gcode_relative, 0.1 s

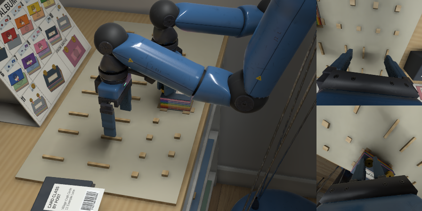R 427 24 67, 0 0 -100, 75 -66 0, 24. L 494 226 102, 0 0 -100, 4 100 0, 94. Base. Camera 105 1167 918, 23 -76 -61, -96 -27 -2

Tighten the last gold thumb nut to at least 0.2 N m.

T1 G91 G1 X0.0 Y0.0 Z0.0 A0.0 B0.0 C0.0 S39.1
